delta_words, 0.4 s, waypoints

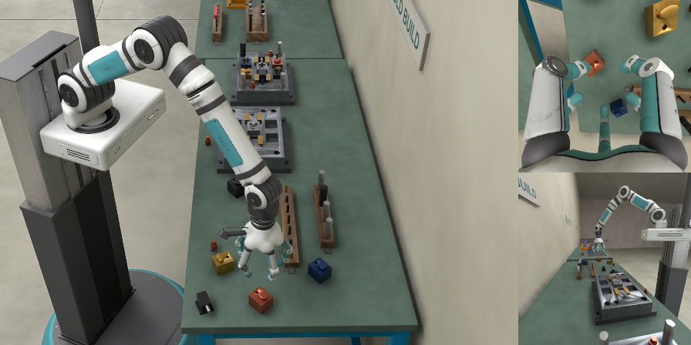R 22 1178 1047, 0 100 1, 73 -1 68, 76, tips 0 -46 147, 44 -14 147, 27 38 146, -27 37 147, -44 -14 146. Base. Camera 2164, 1 64 77, 100 -1 0

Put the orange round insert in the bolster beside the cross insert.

R right 1 down 53 near 33 ccw 1 open 1t500500500i500500500m500500500r500500500l500500500 B500500500
